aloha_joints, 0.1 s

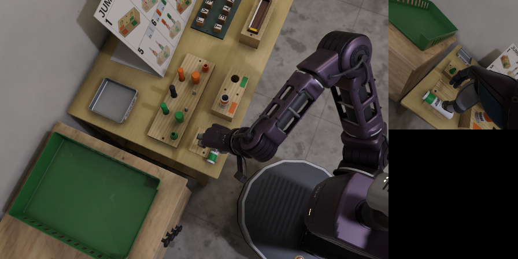R joints 140 25 -114 115 94 -68 86, 450 -15 95, -1 -1 -100, 100 2 -1, 38, tips 13 14 104, 20 65 105, 6 64 105, -8 33 56, -18 33 50. Torso joints 397. Base. Camera 412 137 920, 13 -21 -97, -91 -41 -3
[2.445, 0.438, -1.985, 2.015, 1.635, -1.195, 1.504, 0.47, 0.013, 0.014, 0.104, 0.020, 0.065, 0.105, 0.006, 0.064, 0.105, -0.008, 0.033, 0.056, -0.018, 0.033, 0.050, 0.397, 0.000, 0.000, 0.000]

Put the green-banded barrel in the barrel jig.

[2.473, 0.248, -2.073, 1.996, 1.635, -1.212, 1.555, 0.47, 0.013, 0.014, 0.105, 0.020, 0.065, 0.105, 0.006, 0.064, 0.105, -0.008, 0.033, 0.056, -0.018, 0.033, 0.050, 0.396, 0.000, 0.000, 0.000]
